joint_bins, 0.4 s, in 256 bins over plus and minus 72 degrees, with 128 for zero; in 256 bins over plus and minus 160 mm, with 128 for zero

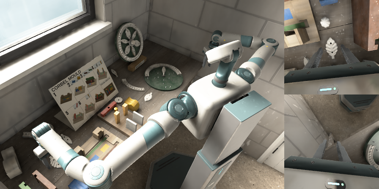R joints 106 78 -110 114 -89 84 -127, 485 -481 88, 0 0 -100, 30 96 0, 41. L joints 116 107 -116 89 82 -89 3, 301 785 28, -1 0 -100, -34 94 0, 75. Torso joints 689. Base. Camera -373 756 1116, 57 -42 -71, -53 -84 7

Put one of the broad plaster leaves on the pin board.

128 128 128 128 128 128 128 82 127 128 126 128 128 130 128 149 128 128 128 128
